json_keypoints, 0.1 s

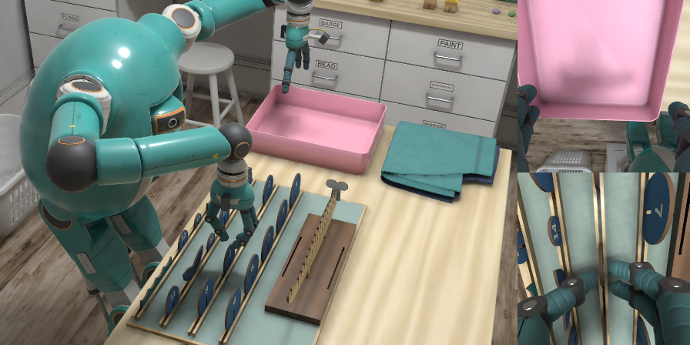R 422 -294 100, -1 2 -100, 100 2 -1, 12, tips 0 -15 145, 12 14 146, -12 14 146. L 373 287 189, 1 0 -100, 0 -100 0, 126, tips 0 75 145, 12 -74 147, -12 -74 147. Base. Camera 830 -1384 1062, -25 78 -57, 94 33 4
{"right": {"points": [423.0, -296.0, 220.3, 406.2, -294.0, 100.4, 438.5, -293.5, 100.2], "thumb": [0.0, -15.5, 145.0], "index": [11.5, 13.9, 146.1], "middle": [-11.5, 13.9, 146.2]}, "left": {"points": [372.0, 287.1, 308.9, 372.6, 214.2, 188.8, 372.7, 360.3, 189.0], "thumb": [0.0, 75.1, 145.4], "index": [11.5, -74.0, 146.6], "middle": [-11.5, -74.0, 146.6]}, "base": [0.0, 0.0, 0.000]}

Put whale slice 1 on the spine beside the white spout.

{"right": {"points": [421.8, -297.0, 216.8, 404.9, -294.9, 96.9, 437.3, -294.6, 96.7], "thumb": [0.0, -15.6, 145.0], "index": [11.5, 13.5, 146.1], "middle": [-11.5, 13.5, 146.2]}, "left": {"points": [372.1, 287.4, 309.0, 372.6, 214.4, 188.9, 372.8, 360.5, 189.1]}, "base": [-0.1, 0.0, 0.000]}
